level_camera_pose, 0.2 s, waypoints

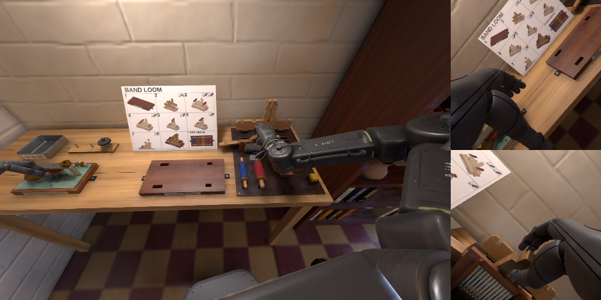R 131 406 471, -5 77 63, -13 -63 76, 30, tips 13 18 105, 20 61 105, 5 61 105, -8 34 56, -18 33 49. L -454 304 164, 0 100 0, -18 0 -98, 81, tips 13 10 103, 18 -89 104, 3 -90 105, -11 -90 102, -24 -88 86. Base. Head -14 46. Camera 541, 0 72 70, 100 0 0
R533602368495577563487437576030t500500500i500500500m500500500r500500500l500500500 L387576291500600500482500402081t500500500i500500500m500500500r500500500l500500500 B500500500 E500500

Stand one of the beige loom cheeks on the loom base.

R533603368495577563487437576030t500501500r500501500
